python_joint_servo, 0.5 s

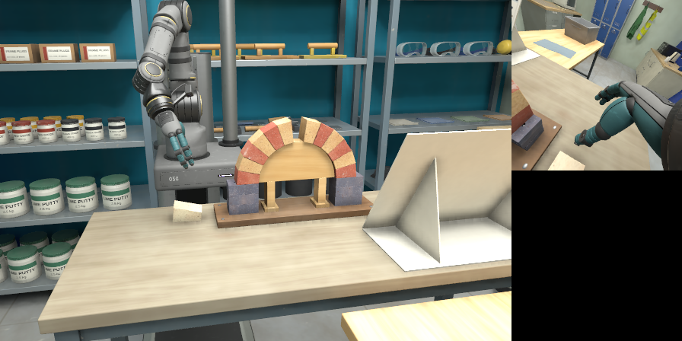R joints -1 -6 -17 132 53 32 -48, 432 3 181, 0 39 -92, 100 -3 -2, 70, tips 12 -2 105, 18 81 105, 3 81 106. Torso joints 583. Base. Camera 1329 -2 423, -94 17 -30, 18 98 -1
arm.servo_j([-0.024, -0.101, -0.305, 2.303, 0.930, 0.561, -0.840])
arm.gripper.move(0.070)
arm.move_thumb(0.012, -0.002, 0.105)
arm.move_index(0.018, 0.081, 0.105)
arm.move_middle(0.003, 0.081, 0.106)
torso.move(0.583)
base.move(0.000, 0.000, 0.000)

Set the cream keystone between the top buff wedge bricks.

arm.servo_j([0.285, 0.399, -0.547, 2.291, 1.419, 1.223, -1.533])
arm.move_thumb(0.013, -0.003, 0.104)
arm.move_index(0.018, 0.080, 0.105)
